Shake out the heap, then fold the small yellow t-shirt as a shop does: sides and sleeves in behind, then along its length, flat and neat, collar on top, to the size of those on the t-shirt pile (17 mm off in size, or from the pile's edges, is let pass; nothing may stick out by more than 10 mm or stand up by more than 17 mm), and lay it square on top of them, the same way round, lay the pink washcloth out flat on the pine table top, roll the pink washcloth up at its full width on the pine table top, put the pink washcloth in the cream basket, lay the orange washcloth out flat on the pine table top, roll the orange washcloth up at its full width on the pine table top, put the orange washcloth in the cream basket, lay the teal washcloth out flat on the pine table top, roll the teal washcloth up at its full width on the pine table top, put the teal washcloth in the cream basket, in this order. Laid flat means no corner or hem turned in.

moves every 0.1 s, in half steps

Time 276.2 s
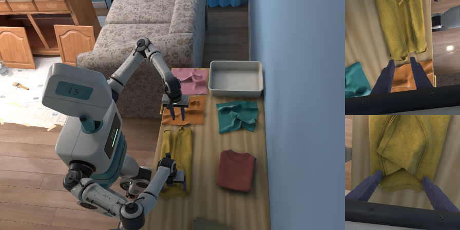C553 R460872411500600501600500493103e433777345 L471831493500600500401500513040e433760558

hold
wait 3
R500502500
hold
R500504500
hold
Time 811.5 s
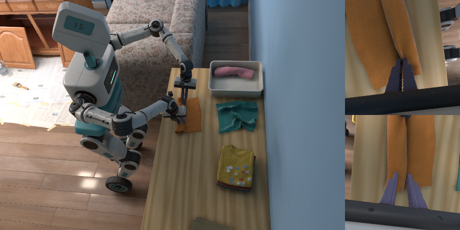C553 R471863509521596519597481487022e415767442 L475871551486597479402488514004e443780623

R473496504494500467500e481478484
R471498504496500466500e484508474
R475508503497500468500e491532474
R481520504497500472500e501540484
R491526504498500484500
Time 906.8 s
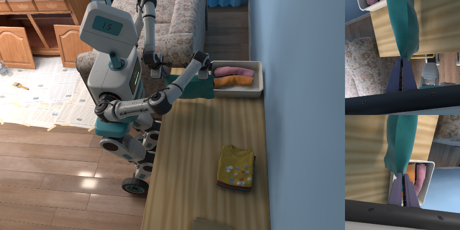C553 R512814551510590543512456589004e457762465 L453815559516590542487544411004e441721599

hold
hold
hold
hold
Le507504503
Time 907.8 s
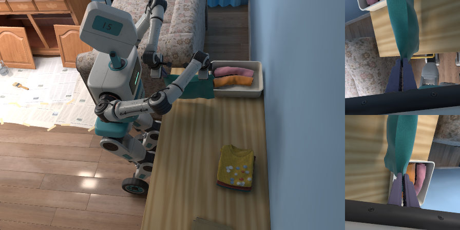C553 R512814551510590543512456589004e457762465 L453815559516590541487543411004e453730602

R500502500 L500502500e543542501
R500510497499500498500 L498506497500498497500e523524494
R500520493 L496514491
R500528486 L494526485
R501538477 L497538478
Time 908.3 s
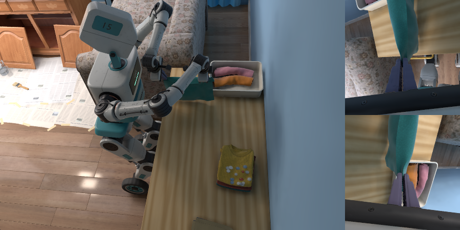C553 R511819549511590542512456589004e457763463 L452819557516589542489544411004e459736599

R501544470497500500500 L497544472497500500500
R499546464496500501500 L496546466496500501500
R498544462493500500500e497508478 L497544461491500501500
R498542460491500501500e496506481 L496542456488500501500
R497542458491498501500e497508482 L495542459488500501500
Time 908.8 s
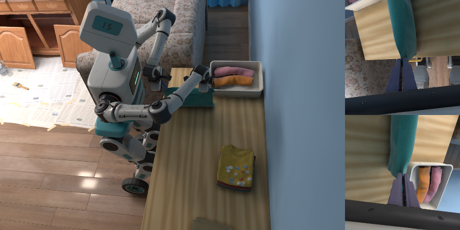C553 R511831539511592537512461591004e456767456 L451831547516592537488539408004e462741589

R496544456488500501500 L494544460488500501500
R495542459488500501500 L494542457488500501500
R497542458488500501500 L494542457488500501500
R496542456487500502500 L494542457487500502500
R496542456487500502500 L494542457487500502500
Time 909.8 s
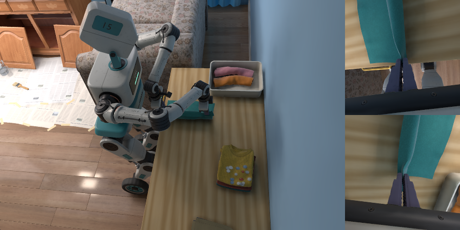C553 R509854515507599514513485598004e455772450 L448855523513598514488516402004e467753575

R493540453484500502500 L495540455484500502500
R493540453482500503500e502498506 L493540453482500503500
R496538456480500502500 L495538455480500502500
R497534461477500502500 L495534459477500502500
R496530466477500502500 L496530466477500502500
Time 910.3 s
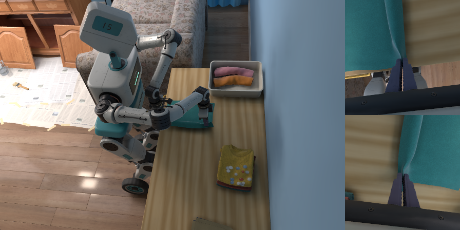C553 R507865503505600497513503599004e456773451 L446865511511599496488498401004e468760571

R497522475481500501500 L497522475481502504500
R498514484487500502500 L498514484487502502500
L500506493493500500500
R499502498 L499502498
hold
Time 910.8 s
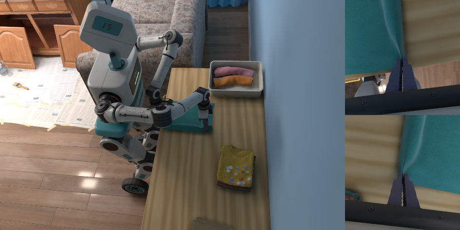C553 R507868500504599489513510599004e457773455 L446868508510599488487490401004e470762573

hold
R500502500496500501500 L499502498497500502500
R499506498491500501500 L498504497492502503500
R500512497490500503500 L499508498490502503500
R500514497493500500500 L499512498492500503500
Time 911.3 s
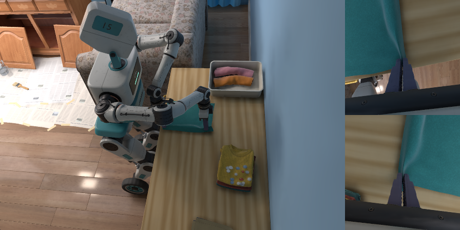C553 R507869500503599484513516598004e459774458 L446869508508598483487484402004e471763575

R499516498502500499500 L497514500503500500500
R500516500513500498500 L497516500513500498500
R502514499519500499500 L500516500518500497500
R502512499518500497500 L500512500516500498500
R501510502513500498500 L498508501513500498500
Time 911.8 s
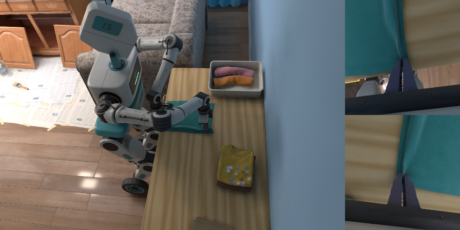C553 R507873499505600495514504599004e457777452 L445873508510599495486496401004e469766569

R501506502509498499500 L498504501509500499500
R501506502506500498500 L498504501506500501500
hold
hold
R501506502500500500534 L498502501501500502534
R500504500
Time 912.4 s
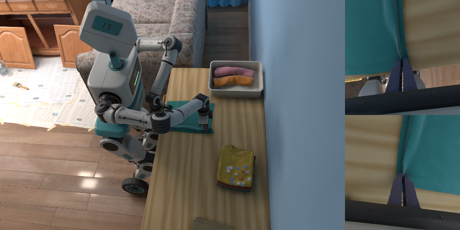C553 R507873500505600499513501599004e456778449 L445873508510599498487500401004e468767566

hold
L500502500500500500500
hold
hold
R501500502
hold
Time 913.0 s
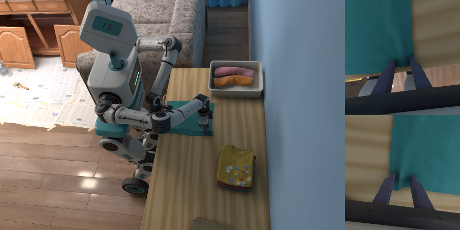C553 R507873500505600499513501599038e456778449 L445873508510599498487500401038e468767566

hold
L502502499
hold
hold
hold
L500502500
hold
hold
hold
hold
hold
L500502500
hold
hold
hold
hold
hold
hold
hold
hold
hold
hold
hold
hold
hold
L500502500
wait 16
R499500498
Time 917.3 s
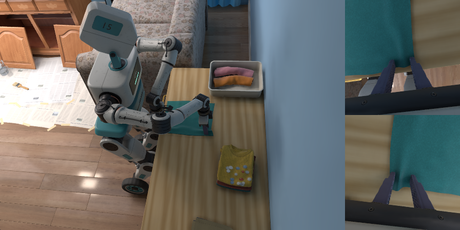C553 R507873500505600499513501599038e456778449 L445874508510599498487500401038e468767566

R499500491 L500502493
R498500484 L498502484
R499500481 L496502481
R498500484 L497502482
R499500491 L499502488
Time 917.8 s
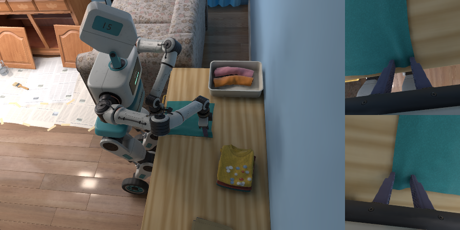C553 R506873497505600499513501599038e455778446 L445874505510600499486500401038e467768563

hold
hold
hold
R499484498 L500484497
R499468498503500500500 L502466496499500498500
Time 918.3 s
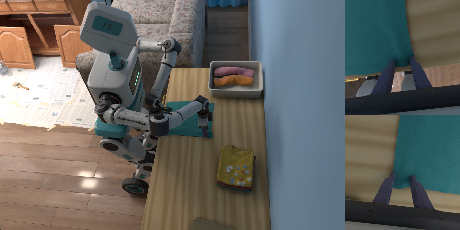C553 R506871496505600499513500599038e454777446 L445871504510599498487500401038e467768563

R500460500504500499500 L503458500502500499500
R500462503506498501500 L500456503504500499500
R501460504507500500500 L501456502507500500500
R500460503507500500500 L500462503507500500500
R498474501 L500476503504500499500
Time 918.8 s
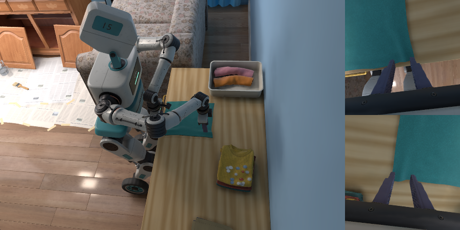C553 R506860496506600505513495599038e452773442 L445860504511599503486504401038e466762565

hold
hold
hold
R499500498500506500500 L503500510502504499500
R497498495501514502500 L507498520503512498500
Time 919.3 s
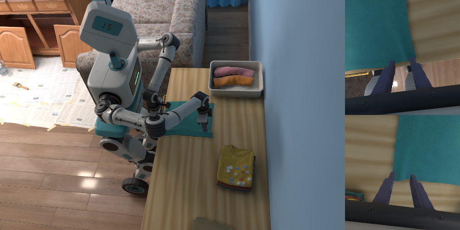C553 R506860496506600505516494599038e451772441 L445860506512599504484506401038e466761565

R493496493505520504500 L509496530505520497500
R491496491506524505500 L512496538505524497500
R487496489508528504500 L514496544504528495500
R485496489508532504500 L518494549504532495500
R483494490508532504500e482488478 L519494548507534495500
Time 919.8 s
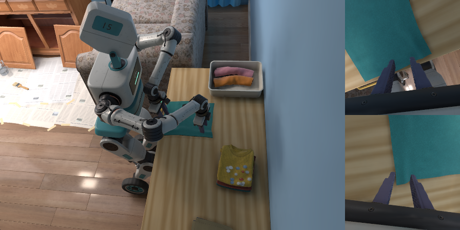C553 R502859493504599510541489590038e448772437 L449858517517599504459510409038e468758573

R481496491508532504500 L521496547507534495500
R480496492510532503500 L524498544505534494500
R478498493510532503500 L525498541505532494500
R478498496510532500500 L525496539505532494500
R477498499510532500500 L527496537504534492500
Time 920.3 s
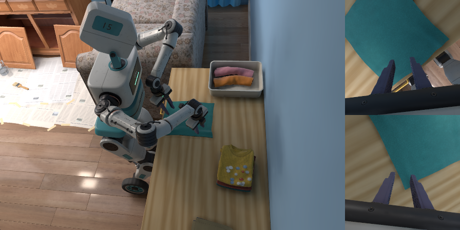C553 R497858492506598518567483572038e442770430 L456858529524597502433517427038e470755585

R476498500509532499500 L528498536504534492500
R474500501509532499500 L527500535504532495500
R472500503509532499500 L528500532503532493500e497488541
R472500505509530499500 L530500528504532492500
R473500507509530496500 L530500525504532492500
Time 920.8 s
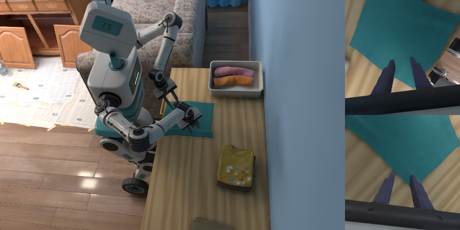C553 R489858493515596523585476548038e435769423 L464857537530595496416525452038e470752596

R474502509508532494500 L530502525503534493500
R472504513508532494500 L529502523501534492500
R470504514507532495500e487490492 L530502521501532492500
R472504513505532494500e492486499 L530504518501532492500
R474504516507530493500 L529504516500532490500
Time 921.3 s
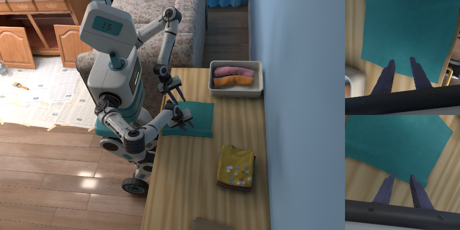C553 R482859496528593522593468519038e430767420 L472858543535593487407532482038e469753609

R472504520507530493500 L528504515500532490500e492498537
R472506520504532492500 L528504512500532490500
R477506519503530493500 L526504509500530490500
R481506518503526493500 L520506508500526493500e497518541
R486504515503520493500 L516504506499520496500e499524540
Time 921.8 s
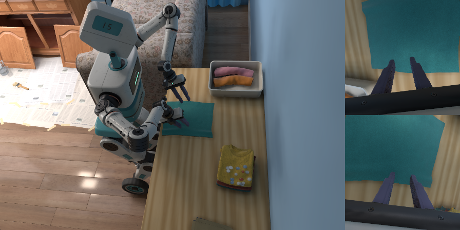C553 R476860501540590517592461493038e434769422 L479860546537590477408540508038e468754620

R488504511502514496500 L512504503499514496500e500522532
R495502506502508499500 L506502501500508497500
R498500501
hold
hold
B499500500
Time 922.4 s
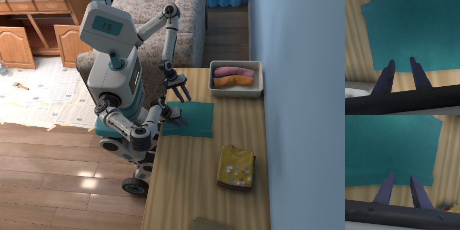C553 R474860502542589515591460488038e436770424 L480860546537589475410541512038e468757624

B491500500
B477500500
B461500501
B451500501
L498498501 B448500501
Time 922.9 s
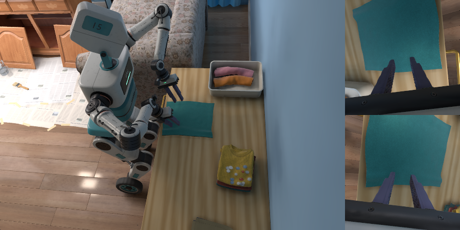C553 R460860505542590515591460488038e422770426 L465860548537589475409541512038e453757626

B452500501
B461500501
B476500500
R503502500500500500500
hold
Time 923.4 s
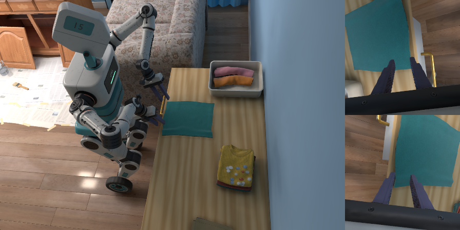C553 R442860507542589515590459488038e404770428 L447860551538589475410541512038e435757628

hold
hold
hold
hold
R513500498498500501462
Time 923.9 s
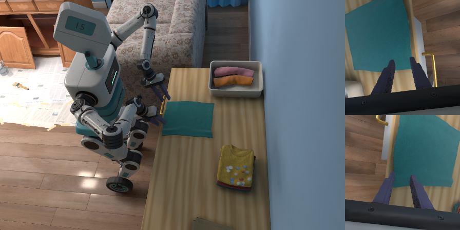C553 R443860507542589515591459488038e405770428 L448860551537589475410541512038e436757628

R525500494
R539502492498502504500
R550504491497502507500
R561502489497502507500
R567504487496502505500e516492518
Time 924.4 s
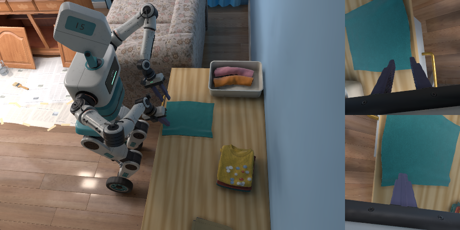C553 R453861505539591513592463488000e407769430 L448860551537589475410541512038e436757628

R568506486496502505500
R570504487496502505500
R568504488496502505500
R568506488495502506500
R570506487496502505500
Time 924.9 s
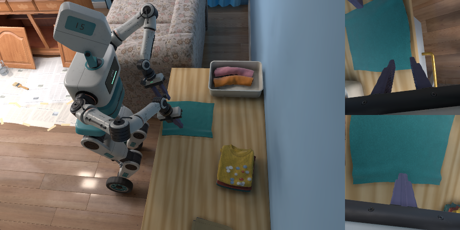C553 R473862501533594508594469488000e413770437 L448860551537589475410541512038e436757628

R570506487498502504500
R571506486497502502500
R571506489497500502500e527514537
R571508489497500502500
R571508489497502502500
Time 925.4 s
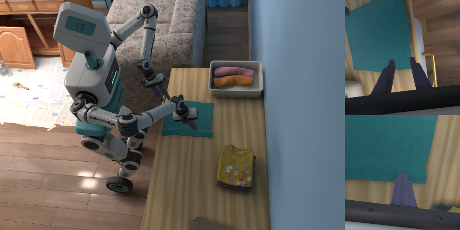C553 R493864498528596506595472488000e421775446 L448860551537589475410541512038e436757628

R568512488497502502500
R563516489497500502500
R556524489
R546530489
R529530489
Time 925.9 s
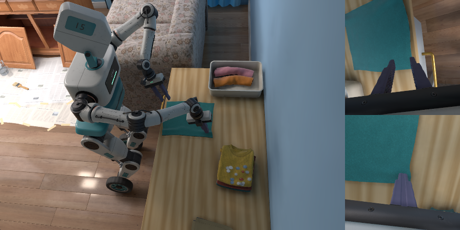C553 R509870495526597504596475488000e427785458 L448860551537589475410541512038e436757628

R510526490
R501514492
R499504496
hold
hold
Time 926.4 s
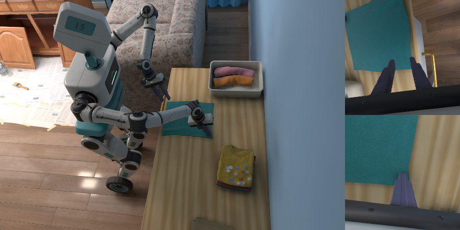C553 R510874493527596504596474488000e427787459 L448860551537589475410541512038e436757628

R502500499
R500500497500502500500
R500502497
R502502496
hold
hold
